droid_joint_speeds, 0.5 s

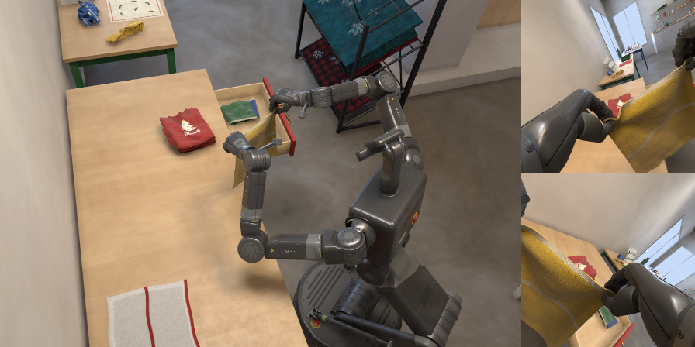R joints 128 39 -91 105 62 -71 65, 595 -108 1083, 37 5 -93, 92 13 38, 0, tips 16 42 123, 21 56 125, 4 53 124, -13 50 122, -28 52 110. L joints 80 29 -26 105 51 -88 33, 595 133 1082, 32 -33 -89, -89 22 -41, 0, tips 15 -43 123, 22 -54 126, 4 -56 125, -13 -49 122, -27 -51 110. Torso joints 173. Base. Camera -77 1065 2383, 32 -53 -78, -81 -58 6

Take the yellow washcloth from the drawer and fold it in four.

[-0.02, -0.24, -0.01, -0.19, -0.02, -0.10, 0.10, 1.00, 0.000, 0.000, 0.000, 0.000, 0.000, 0.000, 0.000, 0.000, 0.000, 0.000, 0.000, 0.000, 0.000, 0.000, 0.000, 0.02, 0.06, 0.06, -0.25, 0.15, 0.08, -0.28, 1.00, 0.000, 0.000, 0.000, 0.000, 0.000, 0.000, 0.000, 0.000, 0.000, 0.000, 0.000, 0.000, 0.000, 0.000, 0.000, 0.000, 0.000, 0.000, 0.000]
